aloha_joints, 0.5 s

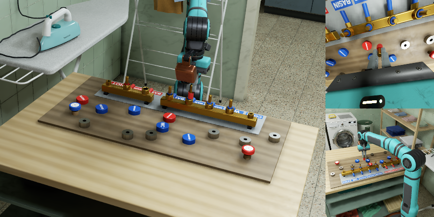R joints -26 2 96 0 82 17, 615 275 156, 0 0 -100, -16 99 0, 10. Base. Camera 2171 1005 1004, -77 -42 -48, -50 86 6
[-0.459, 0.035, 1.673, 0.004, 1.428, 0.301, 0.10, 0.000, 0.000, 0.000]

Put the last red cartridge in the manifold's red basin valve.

[-0.246, -0.076, 1.774, -0.002, 1.441, 0.090, 0.00, 0.000, 0.000, 0.000]
